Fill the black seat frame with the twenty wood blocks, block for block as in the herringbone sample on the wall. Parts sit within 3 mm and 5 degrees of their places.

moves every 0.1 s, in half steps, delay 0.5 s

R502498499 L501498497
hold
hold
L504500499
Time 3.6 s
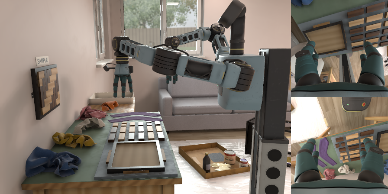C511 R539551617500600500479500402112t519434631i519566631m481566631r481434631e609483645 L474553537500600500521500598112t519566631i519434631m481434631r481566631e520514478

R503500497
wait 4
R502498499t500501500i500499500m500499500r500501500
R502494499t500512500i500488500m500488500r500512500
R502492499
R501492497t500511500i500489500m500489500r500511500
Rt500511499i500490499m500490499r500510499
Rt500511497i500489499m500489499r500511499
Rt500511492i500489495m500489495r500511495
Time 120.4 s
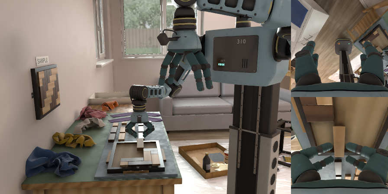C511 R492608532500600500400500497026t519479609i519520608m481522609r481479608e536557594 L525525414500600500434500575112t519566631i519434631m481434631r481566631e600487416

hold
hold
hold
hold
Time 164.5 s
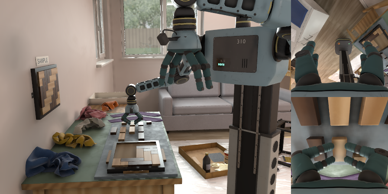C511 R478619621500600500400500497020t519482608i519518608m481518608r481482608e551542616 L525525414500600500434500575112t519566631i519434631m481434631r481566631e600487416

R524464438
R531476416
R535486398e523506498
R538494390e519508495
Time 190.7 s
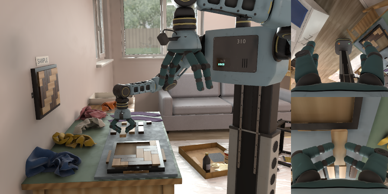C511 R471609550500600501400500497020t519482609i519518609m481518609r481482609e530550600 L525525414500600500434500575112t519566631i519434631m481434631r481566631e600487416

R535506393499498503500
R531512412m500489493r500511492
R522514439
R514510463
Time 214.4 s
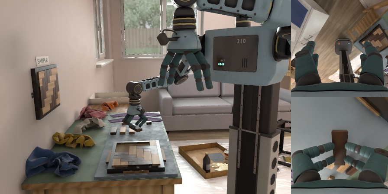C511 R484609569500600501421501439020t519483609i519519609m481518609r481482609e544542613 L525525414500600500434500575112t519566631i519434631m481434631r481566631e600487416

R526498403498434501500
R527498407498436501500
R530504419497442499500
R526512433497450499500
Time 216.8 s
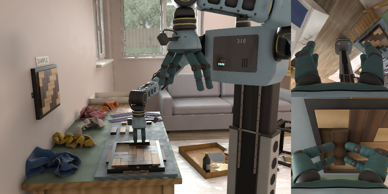C511 R491614530500600500504500400020t519483609i519519609m481518609r481482609e524547598 L525525414500600500434500575112t519566631i519434631m481434631r481566631e600487416

hold
R503500501
hold
hold
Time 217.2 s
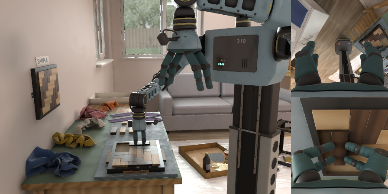C511 R491616529500600500504500400020t519483609i519519609m481518609r481482609e525548597 L525525414500600500434500575112t519566631i519434631m481434631r481566631e600487416

hold
Rt500505498i500491495m500492495r500508495
Rt500501500i500497499m500497499r500502499
Rt500499500i500501500m500501500r500499500
Rt500496500i500504500m500504500r500496500
hold
Rt500496500
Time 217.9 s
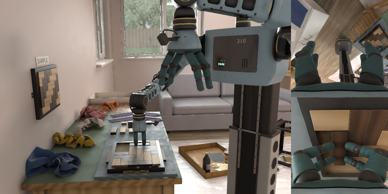C511 R491617529500600500504500400020t519483609i519519609m481518609r481482609e525548597 L525525414500600500434500575112t519566631i519434631m481434631r481566631e600487416

Rr500498500
hold
Ri500501500
R502498499
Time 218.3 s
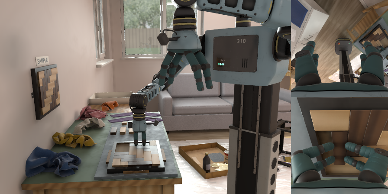C511 R491617529500600500504500400022t519481609i519519609m481519609r481481609e525548597 L525525414500600500434500575112t519566631i519434631m481434631r481566631e600487416

R503494501i500501500
R500482504
R497472514500504500500
R485466540500510500500
R473470572500516500500
R462478612500524500500
R458488641500532500500e528432577
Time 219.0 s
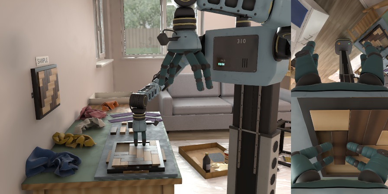C511 R491616529500600500504500400029t519477609i519523609m481522609r481478609e525548597 L525525414500600500434500575112t519566631i519434631m481434631r481566631e600487416

R463494661500536500500e549440576
R468496667501538502500e567460565
R469498669503538501500
R465498671503538501500
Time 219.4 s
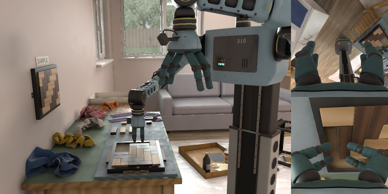C511 R488612536500600500498500400029t519477609i519523609m481522609r481478609e525541604 L525525414500600500434500575112t519566631i519434631m481434631r481566631e600487416

R459500671503538501500
R459500671503538501500
R459500671503540501500
R459500671503540501500
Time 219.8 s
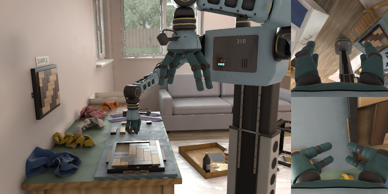C511 R482611561501600499479499402029t519477609i519523609m481522609r481478609e534533616 L525525414500600500434500575112t519566631i519434631m481434631r481566631e600487416

R460502668503540501500
R460506664503538501500
R466512645503532501500
R471518619503526501500
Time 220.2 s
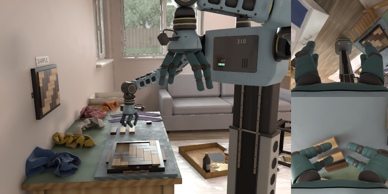C511 R475611588500600498459499409029t519477609i519523609m481522609r481478609e542533619 L525525414500600500434500575112t519566631i519434631m481434631r481566631e600487416

R483516581503520501500
R491512550
hold
hold
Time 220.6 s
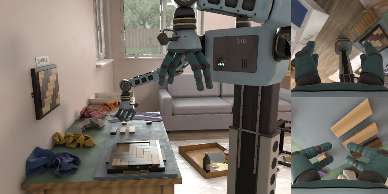C511 R469611612500600498442499418029t519477609i519523609m481522609r481478609e542533619 L525525414500600500434500575112t519566631i519434631m481434631r481566631e600487416

hold
R503500501
hold
hold
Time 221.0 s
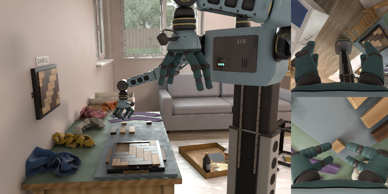C511 R464614628500600499432499426029t519477609i519523609m481522609r481478609e536533617 L525525414500600500434500575112t519566631i519434631m481434631r481566631e600487416

hold
R504508499501502497500t500505500i500495500m500495500r500505500
R504518499
R504526499t500505500r500505500
R502530499t500501500i500499500m500499500r500501500
R504524499t500503498i500495498m500495498r500505498
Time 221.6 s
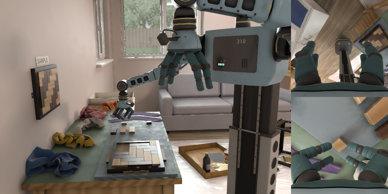C511 R464614629499600499432499426029t519477609i519523609m481522609r481478609e536533617 L525525414500600500434500575112t519566631i519434631m481434631r481566631e600487416

R504518499t500501499i500498499m500498499r500502499
Rt500504498i500494497m500495497r500506497
Rt500499501i500501501m500501501r500499501
Rt500500502i500501502
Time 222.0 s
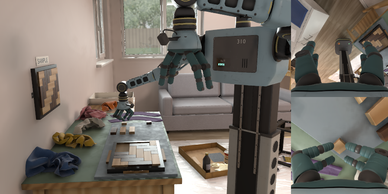C511 R464617629501600500432500427020t519482609i519518609m481518609r481482609e534535615 L525525414500600500434500575112t519566631i519434631m481434631r481566631e600487416

Rt500499501m500502502
hold
hold
Rt500505500i500495500m500496500r500505500
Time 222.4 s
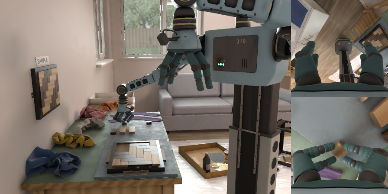C511 R464620628501600500432500427015t519484608i519516607m481515607r481485608e534536614 L525525414500600500434500575112t519566631i519434631m481434631r481566631e600487416

hold
Ri500495500m500495500
Rt500505500i500495500m500495500r500505500
Rt500505500i500495500r500505500
Rt500501499i500498498m500498499r500502499
Rt500504496i500493494m500493495r500506495
Rt500506493i500489490m500489491r500510491
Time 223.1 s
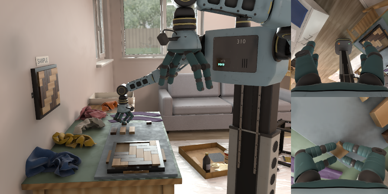C511 R464620628501600500432500427008t519488609i519513609m481513609r481488609e534536614 L525525414500600500434500575112t519566631i519434631m481434631r481566631e600487416

Rt500507494m500489491r500511491
Ri500489491
hold
hold
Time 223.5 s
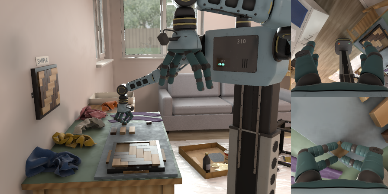C511 R464620628500600500432500427006t519489610i519512610m481512610r481489610e534536614 L526525414500600500434500575112t519566631i519434631m481434631r481566631e600487416

R503498501
R503496501
hold
R502494499
R504492499
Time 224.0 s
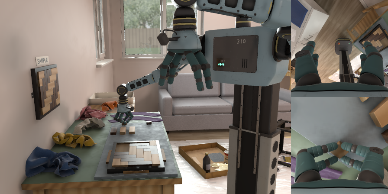C511 R464620628500600500432500427006t519489609i519511609m481512609r481489609e534536614 L525525414500600500434500575112t519566631i519434631m481434631r481566631e600487416

R504492499
R504488499
R502480499e500486506
R501470497
R503460497
R510456481
